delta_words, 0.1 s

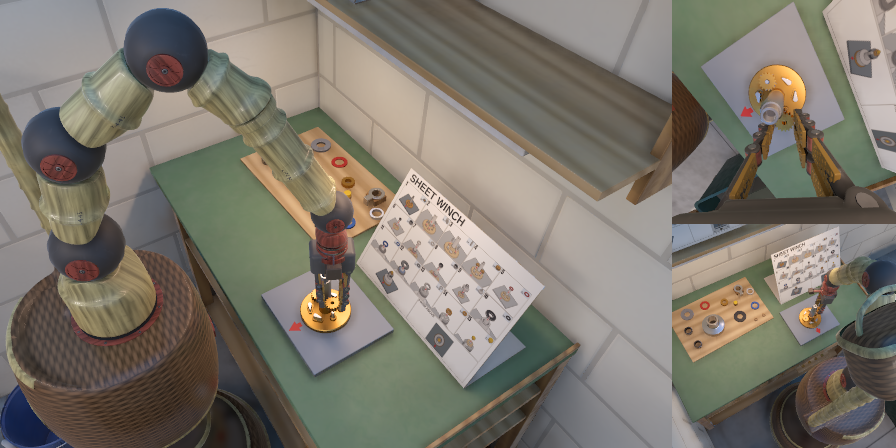R -9 991 717, 0 100 0, 100 0 9, 31. Base. Camera 1104, 0 72 69, 100 0 0

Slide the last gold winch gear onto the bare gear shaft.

R right 1 down 21 tipright 1 close 9 B500500500
